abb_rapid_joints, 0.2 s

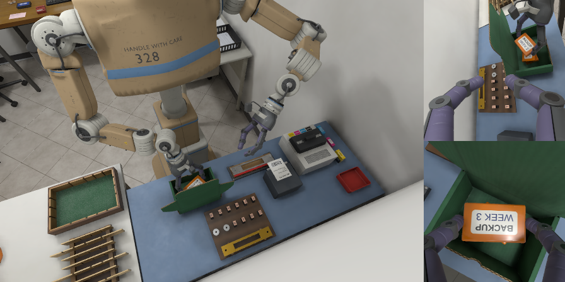R joints 21 13 -54 94 -18 -68 144, 407 -60 106, 48 19 -86, 36 -93 0, 79, tips 0 -48 146, 0 48 147. L joints 59 47 -58 109 -56 -5 123, 439 121 318, 30 -69 -66, -89 6 -46, 27, tips 0 22 146, 0 -22 147. Torso joints 719. Base. Camera 712 -122 941, -47 22 -85, 42 91 0
T_ROB_R: MoveAbsJ [20.6,13.0,-53.8,93.7,-17.9,-68.2,143.8], vmax, fine, tool0;
T_ROB_R: g_MoveTo 79.4;
T_ROB_R: Set_thumb [0.0,-48.1,146.3];
T_ROB_R: Set_index [0.0,47.9,146.7];
T_ROB_L: MoveAbsJ [58.5,46.8,-58.2,108.6,-55.7,-5.0,123.3], vmax, fine, tool0;
T_ROB_L: g_MoveTo 27.4;
T_ROB_L: Set_thumb [0.0,22.4,146.2];
T_ROB_L: Set_index [0.0,-21.6,146.6];
Set_torso [718.6];
Set_base [0.0,0.0,0.0];

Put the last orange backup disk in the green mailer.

T_ROB_R: MoveAbsJ [21.8,13.4,-57.3,89.2,-14.5,-64.0,143.6], vmax, fine, tool0;
T_ROB_R: g_MoveTo 65.0;
T_ROB_R: Set_thumb [0.0,-33.6,145.4];
T_ROB_R: Set_index [0.0,26.0,144.7];
T_ROB_L: MoveAbsJ [58.5,46.8,-58.3,108.6,-55.7,-5.0,123.3], vmax, fine, tool0;
T_ROB_L: Set_thumb [0.0,22.2,146.0];
T_ROB_L: Set_index [0.0,-21.9,146.3];
